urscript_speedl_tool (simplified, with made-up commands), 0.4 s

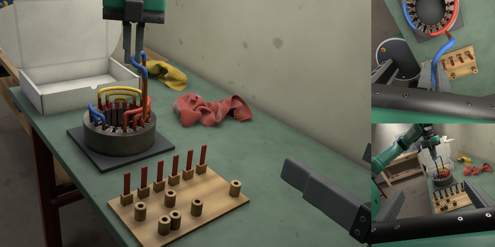R 160 179 271, -51 7 86, 86 12 50, 110. L -82 238 683, -1 100 -3, 99 1 10, 9. Camera 496, 4 48 87, 100 -9 0

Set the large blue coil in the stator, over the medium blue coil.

right: speedl(in_tool([0.001, 0.000, 0.002, 0.00, 0.00, 0.00]), a=5)
right: rq_move(0)
left: speedl(in_tool([0.138, -0.176, 0.033, 0.00, -0.03, -1.10]), a=5)
left: rq_move(255)
